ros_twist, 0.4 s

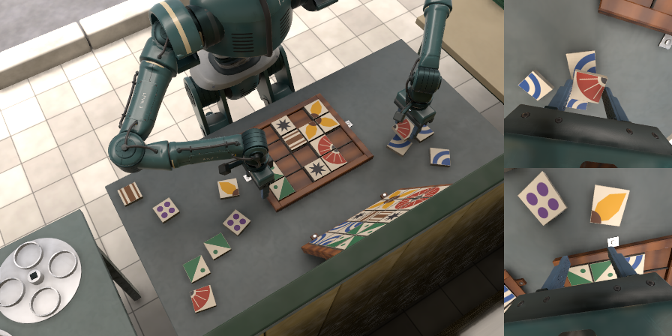R 381 -179 54, 0 1 -100, -100 0 0, 70. L 455 292 61, 1 1 -100, -100 0 -1, 55. Base. Camera 926 -475 1220, -44 23 -87, 51 86 -3

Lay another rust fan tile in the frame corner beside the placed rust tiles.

right_twist: {linear: {x: 0.106, y: -0.223, z: -0.001}, angular: {x: -0.01, y: 0.01, z: 0.02}}
right_gripper: {position: 0.070}
left_twist: {linear: {x: -0.046, y: -0.208, z: 0.001}, angular: {x: 0.00, y: 0.00, z: 0.00}}
left_gripper: {position: 0.045}
cmd_vel: {linear: {x: 0.000, y: 0.000}, angular: {z: 0.000}}
